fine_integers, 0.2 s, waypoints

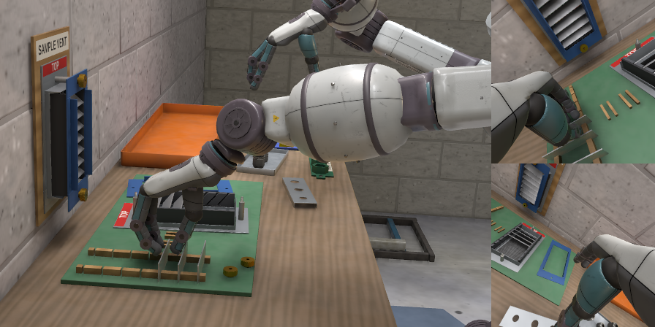R 700 -17 258, 0 0 -100, 100 0 0, 119, tips 21 -14 152, 30 130 154, 6 130 155. L 902 434 46, 6 -1 -100, -100 2 -6, 11, tips 21 -42 153, 30 -74 155, 6 -74 154. Base. Camera 757 1595 512, 1 -96 -26, -100 -3 5
70048,-1676,25817,-22214,-22211,7,11900,2126,-1355,15192,2996,12957,15361,572,13026,15452,90199,43385,4619,-21658,22201,-798,1122,2148,-4210,15327,3004,-7362,15490,585,-7383,15403,0,0,0

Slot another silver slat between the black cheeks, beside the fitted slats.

70018,-1661,25839,-22214,-22212,5,11900,2125,-1353,15192,2996,12954,15362,572,13023,15453,90161,43345,4397,-21642,22198,-811,1118,2147,-4220,15327,3003,-7311,15495,587,-7387,15400,0,1,0
